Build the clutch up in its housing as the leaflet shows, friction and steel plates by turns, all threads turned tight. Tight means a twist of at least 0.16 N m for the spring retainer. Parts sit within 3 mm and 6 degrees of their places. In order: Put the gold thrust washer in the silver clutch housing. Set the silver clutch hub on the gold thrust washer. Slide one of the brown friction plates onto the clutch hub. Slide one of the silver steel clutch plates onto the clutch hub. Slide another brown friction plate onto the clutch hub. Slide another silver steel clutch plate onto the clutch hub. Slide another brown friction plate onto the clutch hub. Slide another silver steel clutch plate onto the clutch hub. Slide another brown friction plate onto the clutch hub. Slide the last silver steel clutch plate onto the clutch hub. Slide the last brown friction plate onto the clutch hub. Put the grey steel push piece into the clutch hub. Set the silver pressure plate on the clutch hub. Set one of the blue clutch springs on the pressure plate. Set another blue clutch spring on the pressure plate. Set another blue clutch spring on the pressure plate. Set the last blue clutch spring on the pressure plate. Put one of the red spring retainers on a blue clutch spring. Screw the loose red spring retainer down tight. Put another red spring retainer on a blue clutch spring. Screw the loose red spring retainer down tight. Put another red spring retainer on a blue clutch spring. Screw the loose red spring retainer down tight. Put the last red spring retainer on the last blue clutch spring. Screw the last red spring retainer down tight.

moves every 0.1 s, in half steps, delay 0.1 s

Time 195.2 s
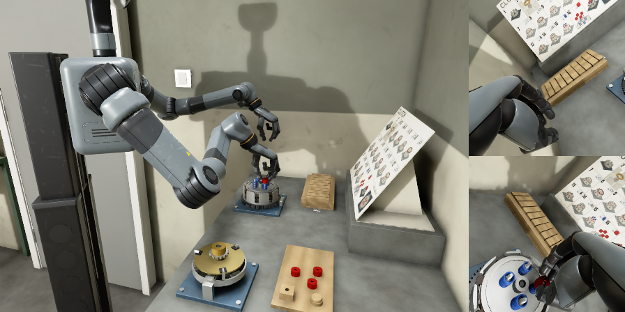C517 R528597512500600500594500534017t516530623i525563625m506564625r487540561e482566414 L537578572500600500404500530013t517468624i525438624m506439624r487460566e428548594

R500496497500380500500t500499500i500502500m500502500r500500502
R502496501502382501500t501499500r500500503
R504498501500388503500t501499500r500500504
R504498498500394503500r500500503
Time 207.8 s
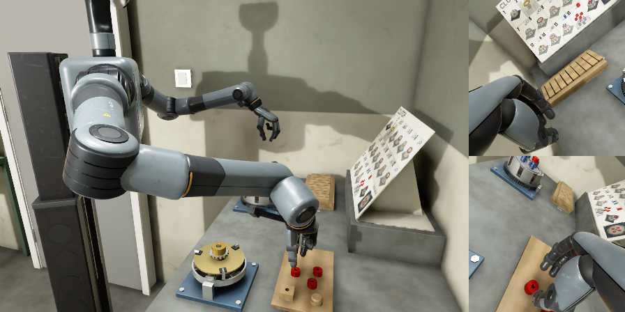C517 R538612413500600500543500590032t517522624i526571625m506571624r487540567e454532358 L537578572500600500404500530013t517468624i525438624m506439624r487460566e428548594

R500540500t500504500i500497500m500497500
R500544500t500510500i499491500m500491500
R500536500t500503500i500499500m500499500
R500520500i500499500m500500501
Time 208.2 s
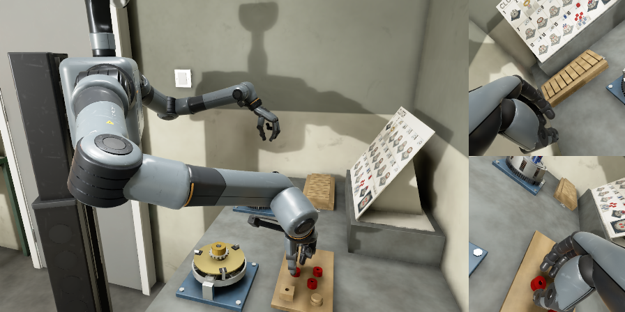C517 R538619413500600500543500590025t517526624i525567625m506567624r487540567e455536360 L537578572500600500404500530013t517468624i525438624m506439624r487460566e428548594

Rt500503500i500496500m500497500
Ri500495500
Rt500505500i500495500m500494500
Rt500503499i500498499m500499499
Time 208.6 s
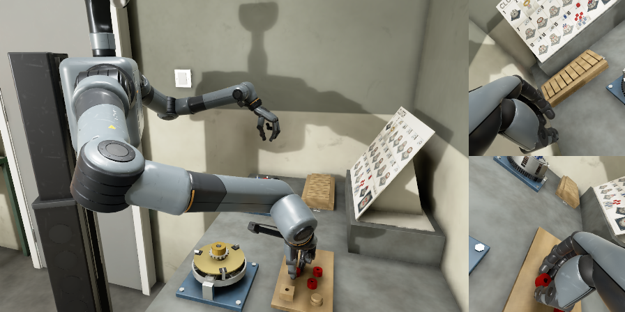C517 R538622413500600500543500590018t517529624i525564625m506564625r487540567e455538361 L537578572500600500404500530013t517468624i525438624m506439624r487460566e428547594

Rt501509497i500496498m500497498r500500498
Rt502515495i499493498m500495497r500500497
Rt502515495m500494498
R500492500i499492498r500500497
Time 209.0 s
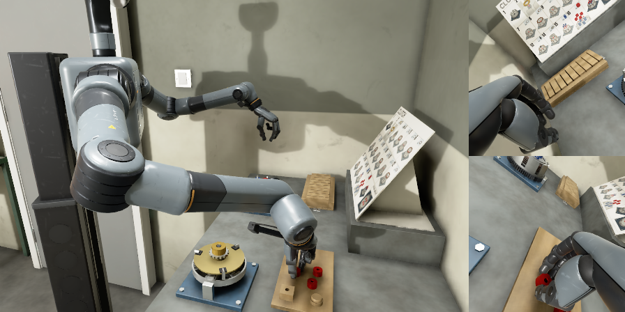C517 R538622413500600500543500590015t517531623i525563624m506563624r487540565e455538361 L537578572500600500404500530013t517468624i525438624m506439624r487460566e428548594

R500482500m500493497r500500497
R500466500t501513496r500500497
R499452502r500500497
R497440513500494500500
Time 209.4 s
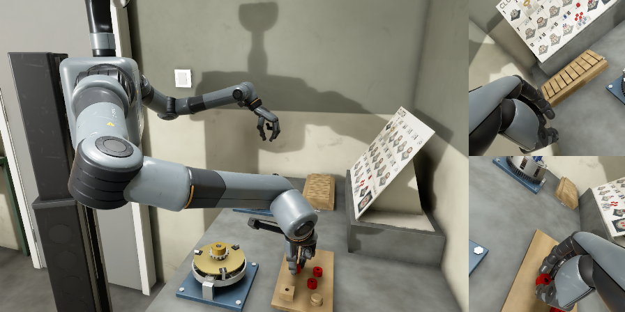C517 R538618413500600500543500590014t517532623i525563625m506563624r487540561e454536360 L537578572500600500404500530013t517468624i525438624m506439624r487460566e428548594

R492436532500486500500r500501497
R487438564500474500500
R481444597499462502500
R479448616499454502500r500501499
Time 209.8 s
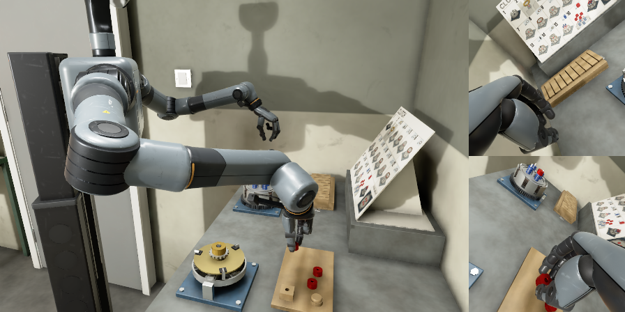C517 R536603423500600500529500596014t517532623i525563625m506563624r487541558e458531360 L537578572500600500405500530013t517468624i525438624m506439624r487460566e428548594

R479452619502452501500
R478456621502452501500
R478458621500452500500
R477466622500452500500e576526565
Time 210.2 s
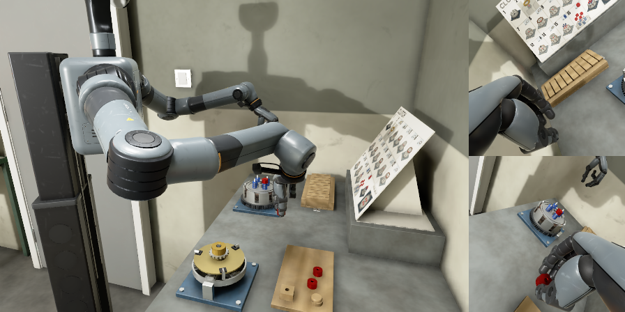C517 R532594446500600500498500600014t517532623i525563625m506563624r487542557e468536366 L537578572500600500404500530013t517468624i525438624m506439624r487460566e428547594

R476474624502452501500
R477484625502450501500
R476492627500450500500
R476498627500450500500
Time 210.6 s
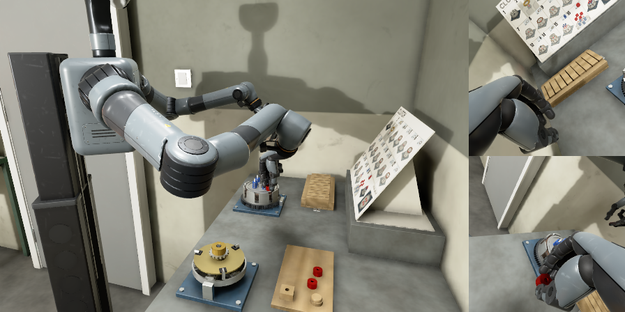C517 R527588476499600500457500590014t517532623i525563625m506563624r487542557e488544389 L537578572500600500404500530013t517468624i525438624m506439624r487460566e428548594

R476504627500450500500
R477508622500452500500
R477508615500456500500
R483512586501466498500
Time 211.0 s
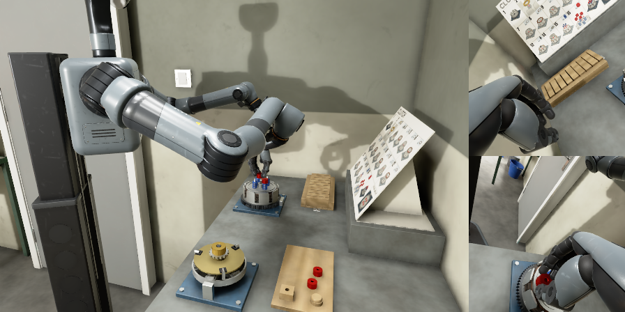C517 R522590503499600499427500569014t517532623i525563625m506563624r487542557e498545417 L537578572500600500404500530013t517468624i525438624m506439624r487460566e428548594

R489518550501480498500
R495516522503492500500
hold
R501500498500500500500
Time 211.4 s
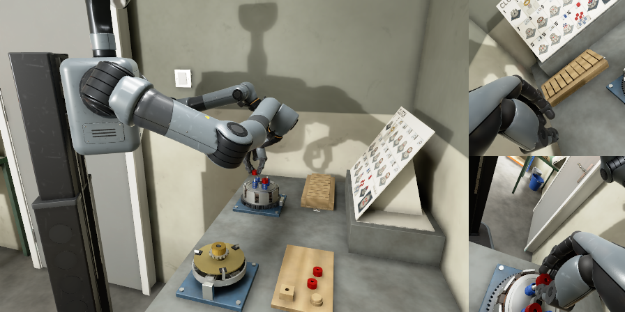C517 R520593513499600499419500558014t517532623i525563625m506563624r487542557e499545426 L537578573500600500404500530013t517468624i525438624m506439624r487460566e428548594

hold
R499500502
R500506500
R500516497
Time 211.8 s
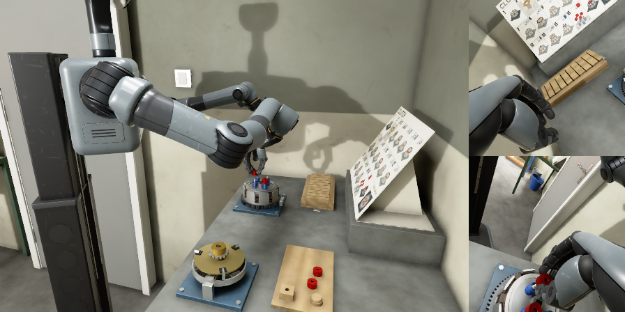C517 R520593513499600499419500558014t517532623i525563625m506563624r487542557e499545426 L537578572500600500405500530013t517468624i525438624m506439624r487460566e428548594

R500518497
R500516500499500502500
R499512502
R499510502
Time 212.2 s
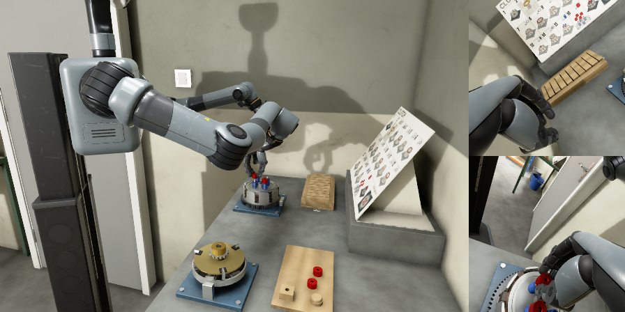C517 R520596513498600498419500558014t517532623i525563625m506563624r487542557e498546427 L537578572500600500405500530013t517468624i525438624m506439624r487460566e428548594

R500508500
R501508498
R501508498
hold
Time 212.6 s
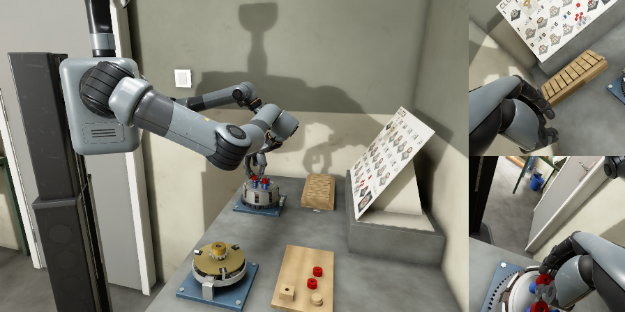C517 R520598513498600498419500558014t517532623i525563625m506563624r487542557e498546427 L537578572500600500404500530013t517468624i525438624m506439624r487460566e428548594

hold
hold
R498498499502550497500e490514446
R498500499501600496500
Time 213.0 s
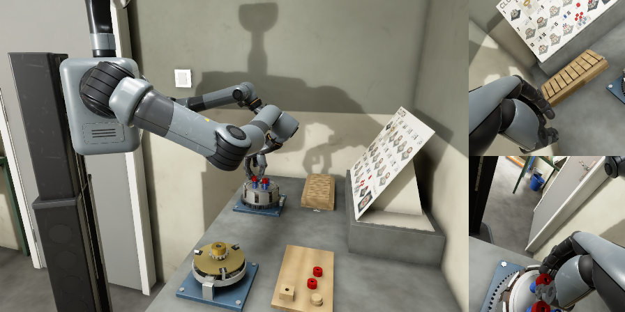C517 R520599513498600498419500558014t517532623i525563625m506563624r487542557e498546427 L537578572500600500404500530013t517468624i525438624m506439624r487460566e428548594

R495500496502616497500
R497500498501614498500
R497500500501614498500e450548450
R498500503501616498500
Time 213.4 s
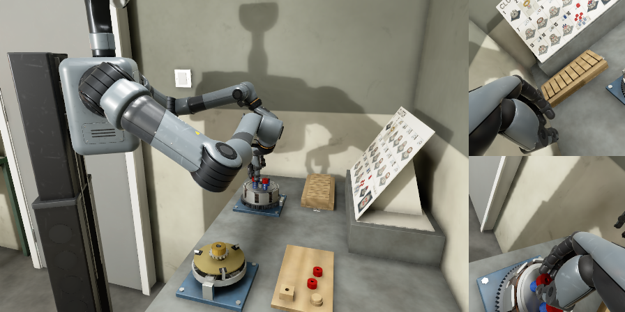C517 R519599513500600499483501599014t516532623i525562625m506563624r487542557e491553409 L537578572500600500405500530013t517468624i525438624m506439624r487460566e428548594

R496500502501618498500
R497500500501618498500
R499500502501620498500
R499498502498622499500t503511497m500494498r500501499
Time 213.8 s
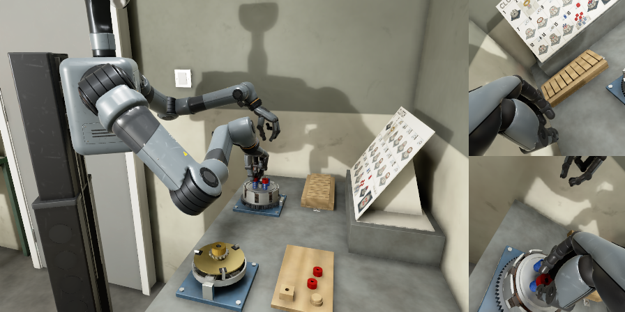C517 R519598514499600500564501577014t516532623i525562624m506563624r487542557e479567410 L537578572500600500404500530013t517468624i525438624m506439624r487460566e428548594

R499498502498622499500t501505499i500497499m500497499
R500498500498616499500t499500500i500501500m500501500r500499500
R498496499498542499500t499499500r500499501
R497494498498446499500t500498500i500502500m500502500e520490449
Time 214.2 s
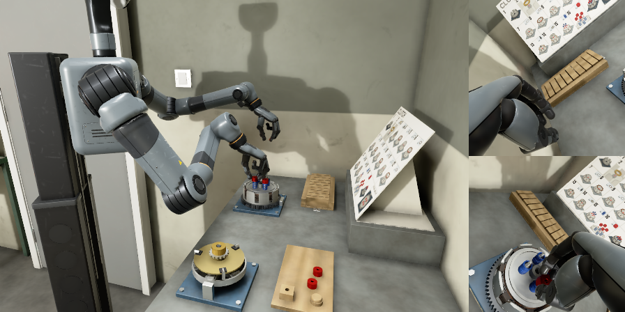C517 R519598515499600501600501495016t516531623i525563625m506565624r487542557e470575431 L537578573500600500404500530013t517468624i525438624m506439624r487460566e428548594

R499492494498394499500
R501492493500382500500i500501500
R500494497502378501500m500499500
R499496502502378501500
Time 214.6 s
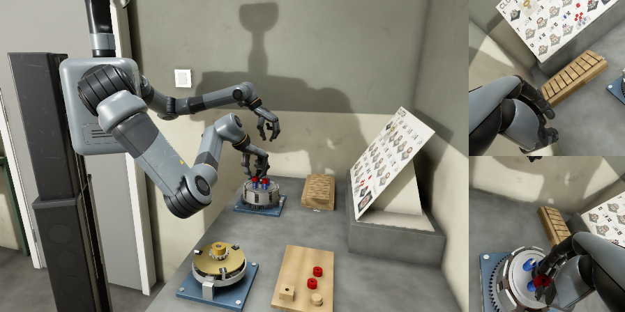C517 R519597513500600499583500555020t516530623i525566625m506566624r487542557e475571416 L537578572500600500405500530013t517468624i525438624m506439624r487460566e428548594

R500498500502382501500
R502498497502384501500
R504498498500384503500
R503502500500386503500i500499500m500501501r500499503
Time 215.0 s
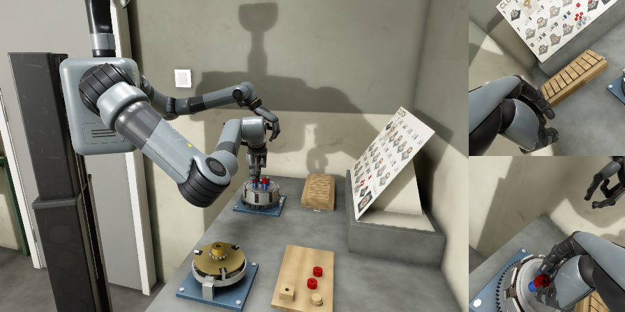C517 R519597513501600499510501600019t516530623i525565625m506565624r487542557e487557406 L537578572500600500404500530013t517468624i525438624m506439624r487460566e428548594

R500504503500384503500t501504501r500498509
R499506502500382503500r500499509
R499502502500442503500t501500500m500498499
R499502502500536503500t500503498i500496499m500496498r500500501
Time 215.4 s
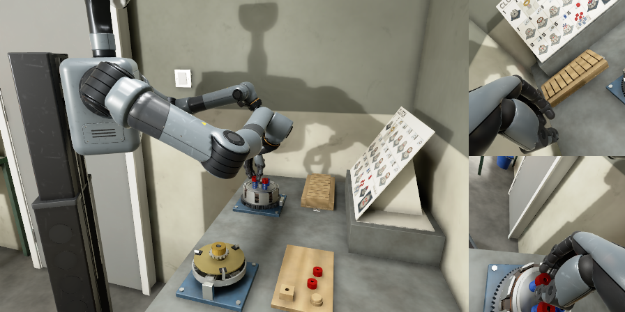C517 R520598513501600500427501568018t517531624i525565625m506566625r487540566e498546421 L537578573500600500404500530013t517468624i525438624m506439624r487460566e428548594

R496502499500596500500t500510496i499494498m500493497r500500497
R495500496501614498500t501514495i499492497m500493497e458540421
R496498499503614500500i499493498m500494498r500500497
R498498503503614500500i499492498r500500497
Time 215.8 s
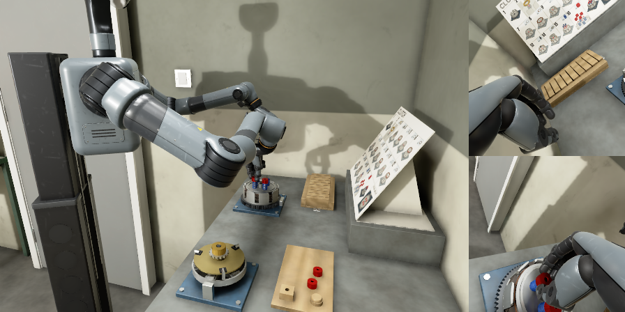C517 R519599513500600499475501597014t516533623i525564624m506563624r487540564e493551410 L537578572500600500405500530013t517468624i525438624m506439624r487460566e428548594

R496498505500616500500t503511497
R498498503500618500500r500500497e438576530
R498498503500620497500r500500497
R498498503500622497500
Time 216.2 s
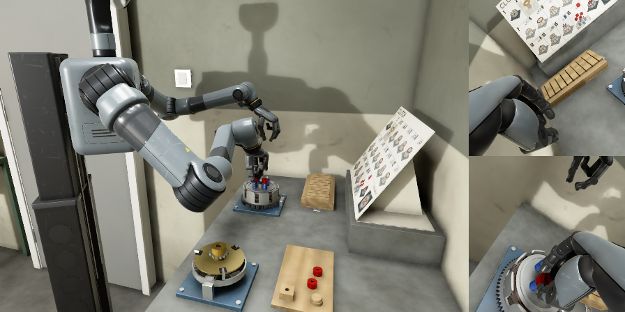C517 R519599513498600500566501575014t517533623i525564624m506562624r487540560e478568411 L537578572500600500405500530013t517468624i525438624m506439624r487460566e428548594

R499498504500622497500t501507498i500496499m500497499r500500499
R500496503498620499500t500501500i500499500m500499500r500500502e470526612
R499496502498576499500t501499500i500501500m500501500
R500494500498482499500t501499500i500502500m500502500
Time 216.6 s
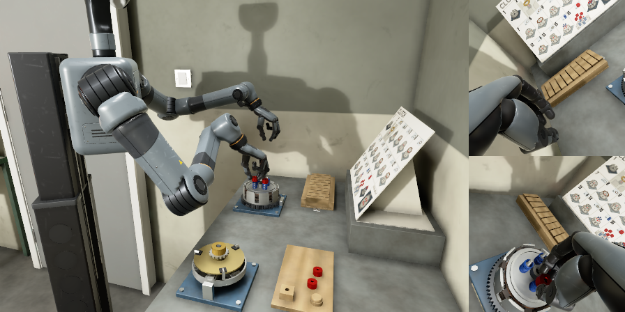C517 R519598514499600501600501507015t516532623i525564625m506563624r487540559e472575427 L537578572500600500404500530013t517468624i525438624m506439624r487460566e428548594

R500492497497410500500t501499500
R499492494497384500500e537464402
R498494496500380500500e545450408
R501496498500378500500
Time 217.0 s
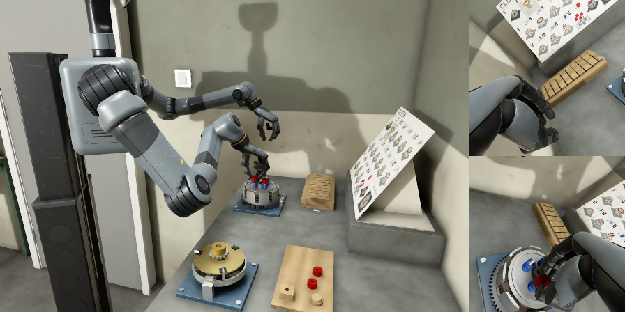C517 R519597514500600499588501548018t517530623i525566625m506565624r487540561e476571417 L537578572500600500405500530013t517468624i525438624m506439624r487460566e428548594

R503498500502380501500
R503498500502382501500m500499500
R502500497502384501500e558432508
R504500498500386503500t500498500m500501500r500500503
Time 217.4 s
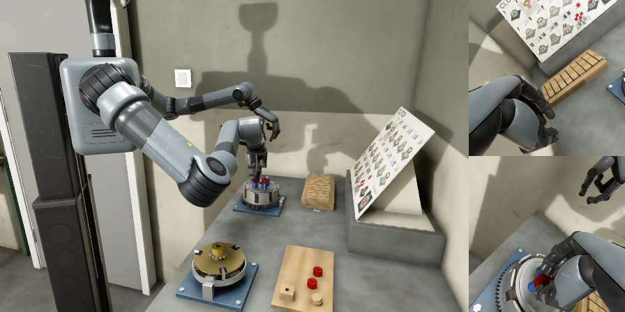C517 R519597513501600499518501598018t517530623i525566625m506565624r487540561e487557405 L537578572500600500404500530013t517468624i525438624m506439624r487460566e428548594

R503502500500386503500t500502501m500501501r500500506
R500506503500382503500t500501500i500498500m500500501r500500505
R499506502500410503500t500507498i500495499m500496499r500500501
R499502502500498503500t501512496i499493498m500494497r500500497
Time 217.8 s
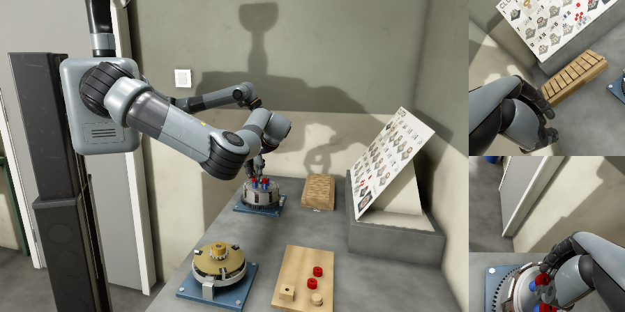C517 R519598513501600500437501578018t517531624i525566625m506565625r487540566e497546418 L537578572500600500404500530013t517468624i525438624m506439624r487460566e428548594

R498500499500578500500t501514496i499493498m500494497
R498500496500608500500t501511497i500495499m500496499r500500497
R497500498500612500500t501512496i500494498r500500497e458538434
R496500502500610500500i499493498m500495498
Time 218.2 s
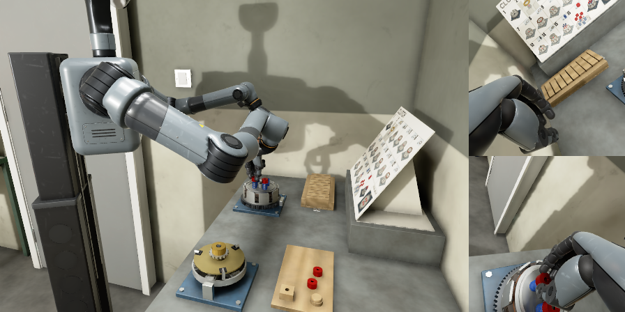C517 R519599513500600499466501594014t517534623i525564625m506563624r487540563e494549411 L537578572500600500405500530013t517468624i525438624m506439624r487460566e428548594

R496500505501610498500t502510497m500494498r500500497
R498500503501614498500
R498500503501618498500r500501497
R500500503501620498500
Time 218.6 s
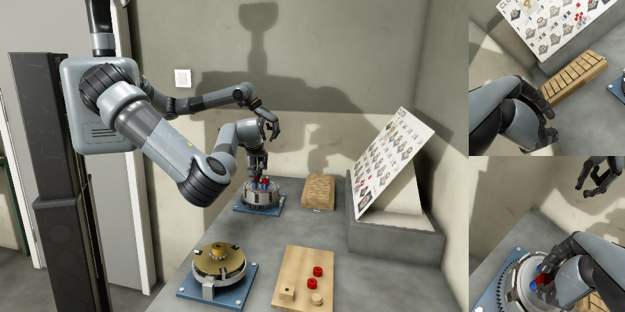C517 R519599513499600499546501589014t517533623i525564624m506563624r487540559e484561406 L537578572500600500405500530013t517468624i525438624m506439624r487460566e428548594

R500498503500622497500t501510497i500494498m500496498
R500498503498622499500t500504499i500498499m500499499r500500501
R500498503498614499500t499500500i500501500m500501500r500499501
R500496500498542499500t501499500m500501500r500499501
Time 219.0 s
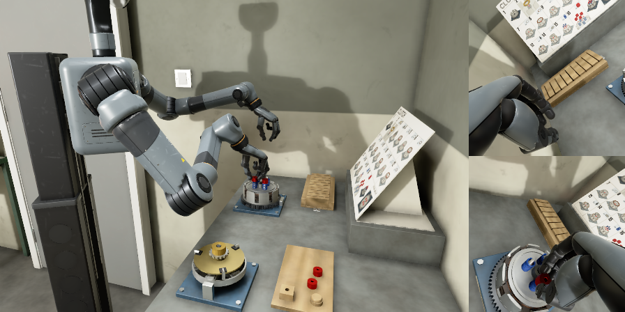C517 R519598514499600501600501510015t516532623i525564624m506563624r487541558e472574429 L537578572500600500404500530013t517468624i525438624m506439624r487460566e428548594

R500492500498448499500t501499500i500502500m500502500e520488452
R501490496498394499500i500501500e536472403
R499492494500382500500i500499500e537460402
R500496497502380501500i500499500e543446414
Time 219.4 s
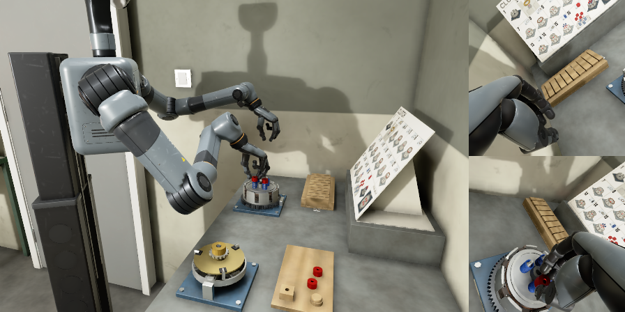C517 R519597514500600499593500536018t517531623i525566624m506565624r487540559e476571419 L537578572500600500404500530013t517468624i525438624m506439624r487460566e428548594

R500496500502380501500t500499500r500500502
R500498500502382501500
R504498498502384501500r500500501
R504500498502388501500e552438521
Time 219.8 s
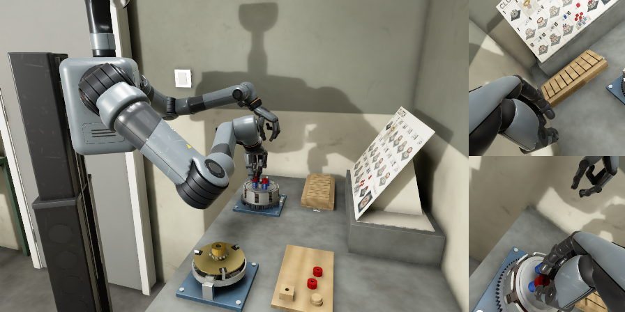C517 R518597513500600499530501595018t517530623i525565624m506565624r487540560e486558405 L537578572500600500405500530013t517468624i525438624m506439624r487460566e428548594

R506500499500390503500t500499500r500500501
R502504501500388503500t500503500i500501500m500500501r500500507
R500506503500382503500m500502501
R499504502500406503500
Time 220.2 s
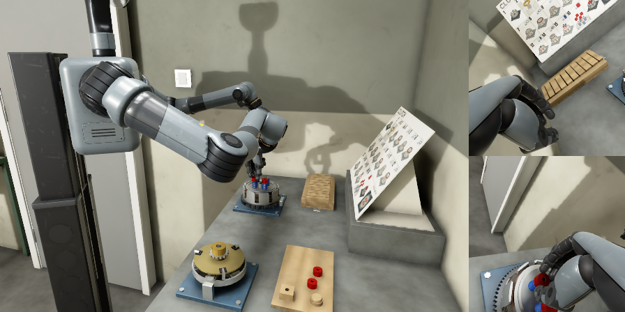C517 R519598513501600499450501587019t517530623i525566624m506565624r487540562e496547414 L537578572500600500404500530013t517468624i525438624m506439624r487460566e428547594

R499500502500454503500t500501500i500498500m500499500r500500501
Rt500506498i500496499m500495498r500500498
Rt501512496i499493498m500493497r500500497
Rt501513496m500494498r500500497
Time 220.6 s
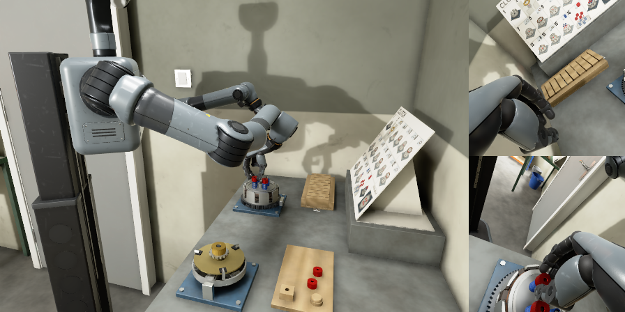C517 R520598513500600500419500558016t517533623i525564624m506565624r487540566e499543425 L537578572500600500404500530013t517468624i525438624m506439624r487460566e428548594

Ri500495499m500493498r500500497
R497498500500508500500r500500497
R497500500498548499500t501512496i500495499r500500497
R497500500498592499500t502513496r500500497
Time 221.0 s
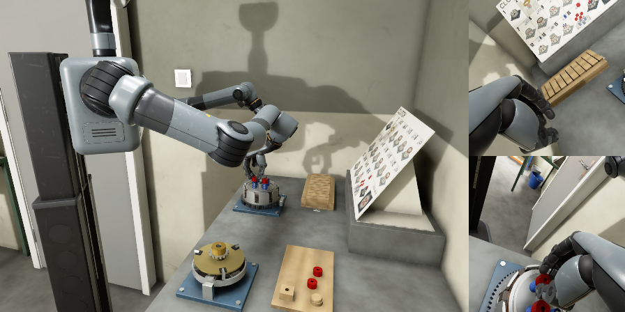C517 R520598513500600500420500560014t517533623i525563624m506564624r487540562e499544424 L537578572500600500405500530013t517468624i525438624m506439624r487460566e428547594

R498500499500610500500r500500497
R497502500503612500500
R499502502501610498500r500501498e456546447
R498500503501610498500
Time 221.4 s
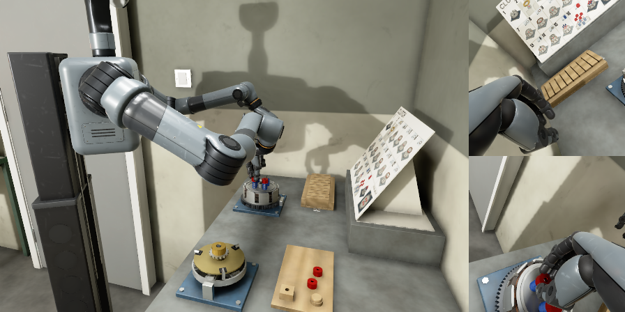C517 R519598513500600499482501598013t517534623i525563624m506564624r487540559e493549408 L537578572500600500405500530013t517468624i525438624m506439624r487460566e428548594

R498500503501612498500
R500502503501616498500r500501499
R500500503501620498500
R500500503500620497500t501512496r500501499
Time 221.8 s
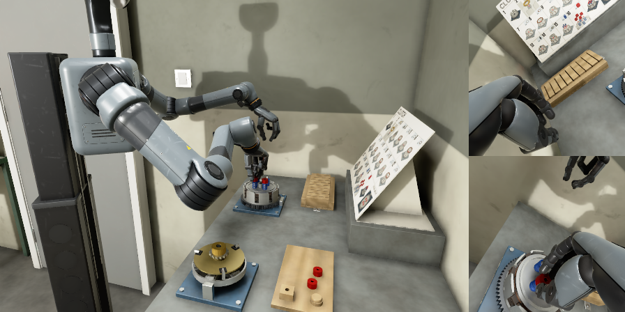C517 R519598514499600500561501579014t517534623i525563624m506564624r487541557e483563407 L537578572500600500405500530013t517468624i525438624m506439624r487460566e428548594

R502500504498620499500t501506498i500497499m500497499
R502500501498620499500t500499500i500501500m500500499r500499501
R500498500497560498500m500501500r500499501
R498494499496464499500t501499500i500502500m500502500e518488468
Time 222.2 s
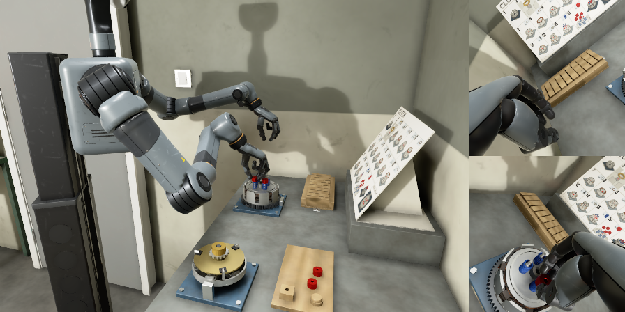C517 R519598515500600502600501496016t516532623i525564624m506565624r487542557e473574429 L537578573500600500404500530013t517468624i525438624m506439624r487460566e428548594

R501492496497400500500
R501492493500380500500
R501494496500378500500i500499500m500499500e541446410
R500498500500380500500
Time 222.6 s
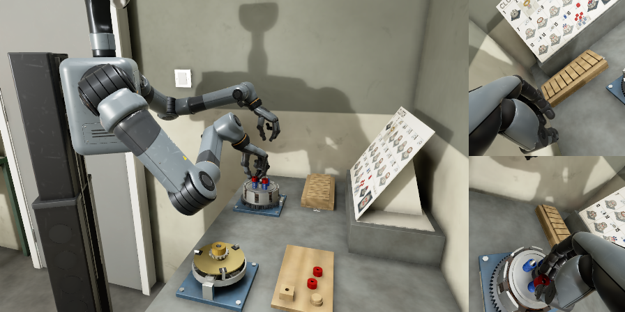C517 R519597514500600500585500552018t517531623i525565624m506566624r487541557e478569415 L537578572500600500405500530013t517468624i525438624m506439624r487460566e428548594

R503498500502382501500t500499500r500500501
R504498498502386501500t499498500i500501500m500501500r500499505
R505498497502390501500t499497501r500499505
R504502498500392503500r500499506e546452542
